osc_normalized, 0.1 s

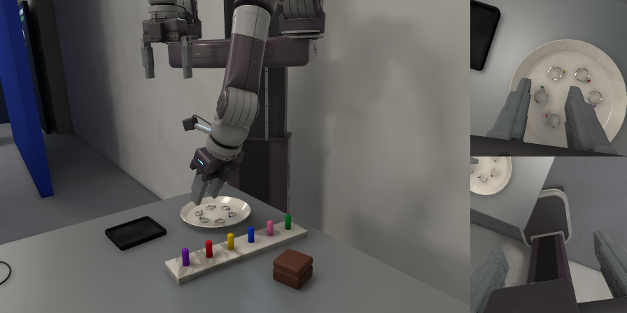R 340 -88 314, 0 0 -100, 0 -100 0, 94. L 478 56 68, -19 -43 -88, -91 42 -1, 38. Camera 1125 357 366, -90 -32 -29, -33 94 -3

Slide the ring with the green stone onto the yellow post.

[0.000, 0.000, 0.000, 0.000, 0.000, 0.000, -1.00, 0.007, -0.010, -0.061, -0.009, 0.012, 0.027, 0.19]
